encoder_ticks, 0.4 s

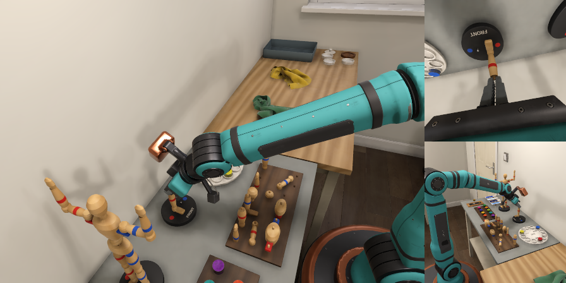R joints -23 -4 117 -22 30 33, 691 217 124, 63 6 -77, -9 100 0, 4. Camera 324 562 679, 41 -66 -63, -88 -48 -7
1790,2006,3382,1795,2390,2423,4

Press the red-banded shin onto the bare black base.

1794,2007,3388,1816,2376,2389,0
